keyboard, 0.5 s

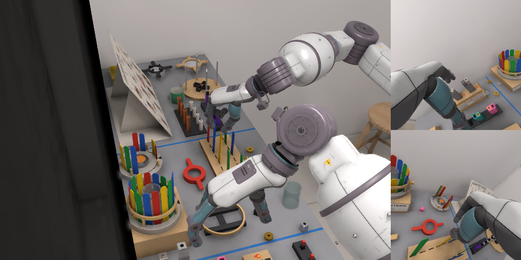R 68 789 1053, -15 99 8, -92 -17 36, 7, tips 21 39 153, 24 78 155, 9 54 93. L 65 645 544, 0 100 0, 96 0 27, 119, tips 22 14 152, 30 -130 154, 6 -130 154. Base. Camera 975, 0 61 79, 100 1 0

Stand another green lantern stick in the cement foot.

R> d63 f26 s18 i6 q19 l3 x1
